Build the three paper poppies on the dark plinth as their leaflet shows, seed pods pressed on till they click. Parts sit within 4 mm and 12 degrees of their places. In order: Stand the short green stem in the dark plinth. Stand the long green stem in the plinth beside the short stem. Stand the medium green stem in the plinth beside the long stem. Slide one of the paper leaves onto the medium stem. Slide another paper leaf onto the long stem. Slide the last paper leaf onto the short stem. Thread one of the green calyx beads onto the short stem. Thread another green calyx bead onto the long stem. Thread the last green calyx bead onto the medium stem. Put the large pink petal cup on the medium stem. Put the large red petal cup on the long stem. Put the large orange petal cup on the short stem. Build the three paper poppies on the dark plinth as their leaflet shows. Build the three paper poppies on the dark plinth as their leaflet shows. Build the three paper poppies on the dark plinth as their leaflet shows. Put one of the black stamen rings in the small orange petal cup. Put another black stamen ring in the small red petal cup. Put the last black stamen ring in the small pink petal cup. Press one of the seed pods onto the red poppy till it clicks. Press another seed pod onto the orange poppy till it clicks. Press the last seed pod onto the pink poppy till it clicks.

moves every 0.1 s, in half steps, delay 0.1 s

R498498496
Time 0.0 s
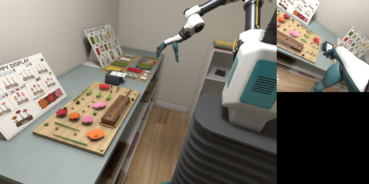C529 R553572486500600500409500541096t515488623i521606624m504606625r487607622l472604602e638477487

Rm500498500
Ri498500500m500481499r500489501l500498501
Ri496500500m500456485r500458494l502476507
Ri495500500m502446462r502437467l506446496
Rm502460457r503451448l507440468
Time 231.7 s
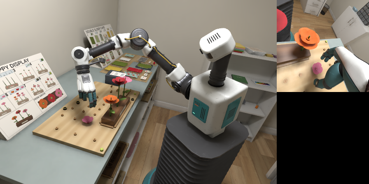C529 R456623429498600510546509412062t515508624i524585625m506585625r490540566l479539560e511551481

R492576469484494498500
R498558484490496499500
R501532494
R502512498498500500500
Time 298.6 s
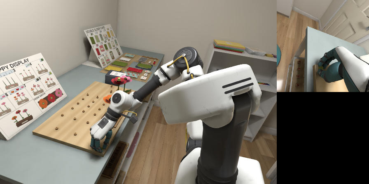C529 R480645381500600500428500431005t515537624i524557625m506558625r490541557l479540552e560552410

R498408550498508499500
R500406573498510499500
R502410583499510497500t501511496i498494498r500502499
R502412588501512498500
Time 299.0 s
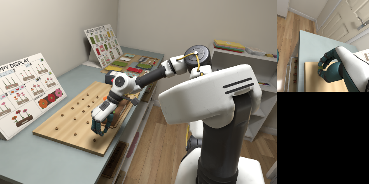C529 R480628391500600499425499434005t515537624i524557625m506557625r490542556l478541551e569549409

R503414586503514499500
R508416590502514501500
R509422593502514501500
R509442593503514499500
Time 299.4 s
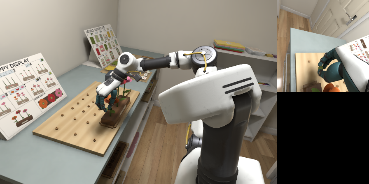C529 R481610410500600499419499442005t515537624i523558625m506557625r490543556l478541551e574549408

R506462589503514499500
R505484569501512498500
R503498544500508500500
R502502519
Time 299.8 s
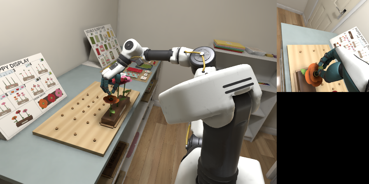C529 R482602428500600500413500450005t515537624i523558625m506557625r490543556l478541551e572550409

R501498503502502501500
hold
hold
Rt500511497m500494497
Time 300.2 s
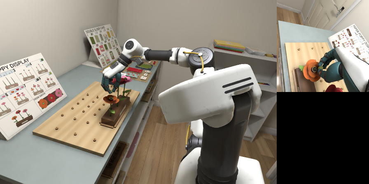C529 R482603431500600500413500452005t515537624i523558625m506557625r490543556l478541551e572551410

hold
R503504495499500502500
R505518489499500506500
R506524487498500508500
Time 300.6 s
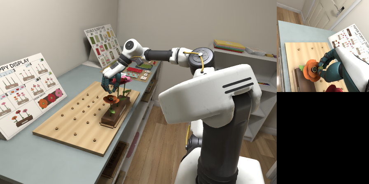C529 R482603431499600500413499452006t515536624i523557625m506557624r490543556l478541551e573551410

R504520491
R502512496
R501506498
R502502496
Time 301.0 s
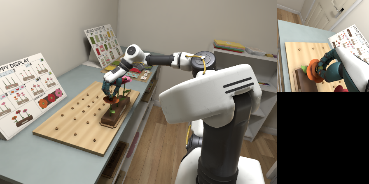C529 R483608429496600499413496452006t515536624i523557625m506557624r490543556l478541551e576555412

R502502496
hold
hold
hold
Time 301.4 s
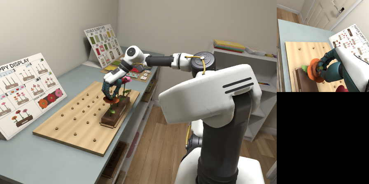C529 R483609429496600499413496452006t515536624i523557625m506557624r490543556l478541551e576556412

R499500497501500498500
R496502498499500497500
R496502498499500497500
R499504497
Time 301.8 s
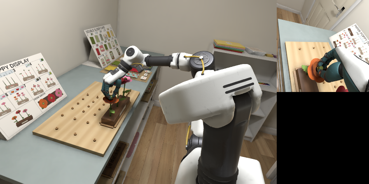C529 R482610429497600498413496452006t515536624i523557625m506557624r490543556l478541551e575555412

R502504496
R504506497
hold
R501504498
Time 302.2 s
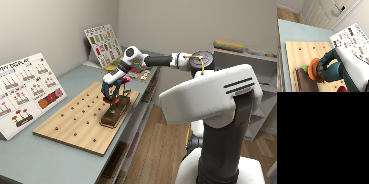C529 R482610429497600498412497452005t515537624i523557625m506557624r490543556l478541551e574555412

R501500498
R501496498
R502494496
R502492496
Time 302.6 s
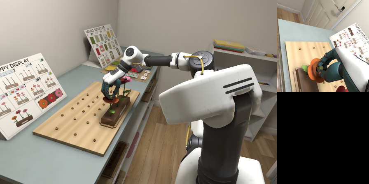C529 R482610430497600498412497452006t515537624i523557625m506557624r490543556l478541551e574555412

R502492496
R502492496
hold
hold
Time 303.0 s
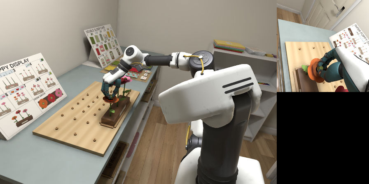C529 R482609430497600498413497452006t515537624i523557625m506557624r490543556l478541551e574555412

hold
hold
R502498496
R502500496
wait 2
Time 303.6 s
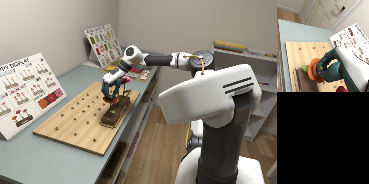C529 R482610429497600498413497452006t515537624i523557625m506557624r490543556l478541551e574555412

R501498498
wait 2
Rt500506498i500497499m500497499
Rt500499500i500499500m500499500
Rt500498500i500502500m500502500
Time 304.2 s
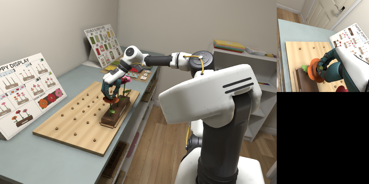C529 R482610430497600498413497452006t515536624i524557625m506557625r490543556l478541551e574555412

Rt500497500i500504500m500504500
hold
Ri500502500
Rt500498500r500498504l500499502
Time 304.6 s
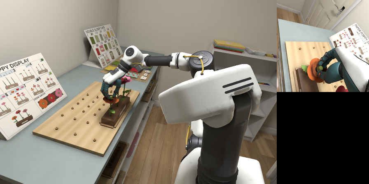C529 R482610430497600498413497452013t515533624i524561625m506561625r490543556l478541551e574555412

Rr500499503l501498505
Ri500501500m500501500r500498506l500499504
Rr500499504
R502494496r500500504l500500502
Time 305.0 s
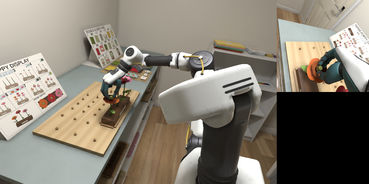C529 R482610430497600498413497452015t515531624i524562625m506562625r490541561l478540555e574555412

R502488496r500500502
R500476496r500500502
R500462496r500500502l500500502
R502462496r500500502
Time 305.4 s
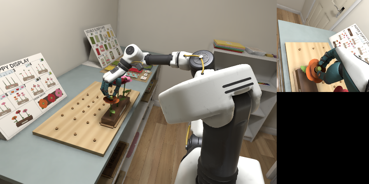C529 R482607430497600498413497452016t515531624i524562625m506562625r490541564l478540557e574554412

hold
R501492498r500499501l501500501
hold
hold
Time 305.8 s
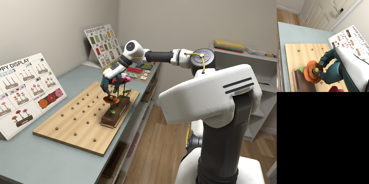C529 R482604430497600498413497452016t515531624i524562625m506562625r490541566l478540559e574552411

R485478508509496500500t500497500i500503500m500503500l500499500
R467462522520492501500
R444460538530488501500
R433470548537484502500
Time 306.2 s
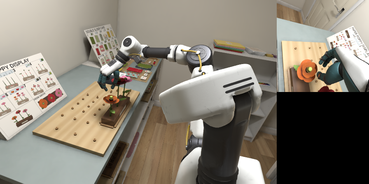C529 R478599433497600507414501448021t515529624i524565625m506565625r490540566l478539559e569549409

R439478544532484502500
R455484534526488501500
R479488516
R494492504506498501500
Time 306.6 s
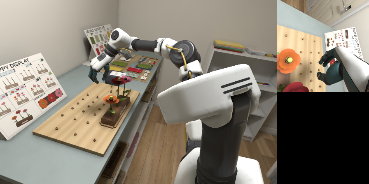C529 R466595443495596527420512442022t515528624i524565625m506565625r490540566l478539559e553545404

hold
hold
hold
B501495500
